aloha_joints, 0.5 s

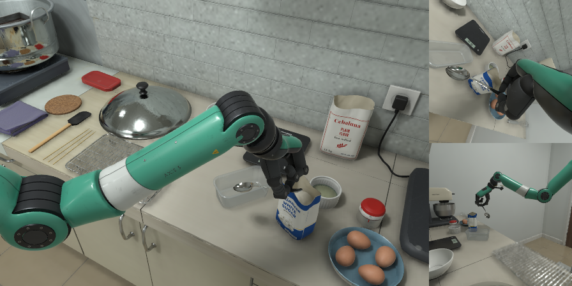R joints 46 35 82 7 -77 -46, 614 -532 203, -8 -38 -92, 99 -13 -3, 0, tips 24 44 134, 27 67 136, 9 55 88. Camera 79 -635 754, 68 37 -63, 48 -88 1
[0.810, 0.616, 1.430, 0.129, -1.340, -0.798, 0.00, 0.024, 0.044, 0.134, 0.027, 0.067, 0.136, 0.009, 0.055, 0.088]

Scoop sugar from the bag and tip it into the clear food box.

[0.733, 0.697, 1.401, -0.139, -1.215, -0.830, 0.00, 0.024, 0.048, 0.132, 0.028, 0.065, 0.135, 0.008, 0.055, 0.088]
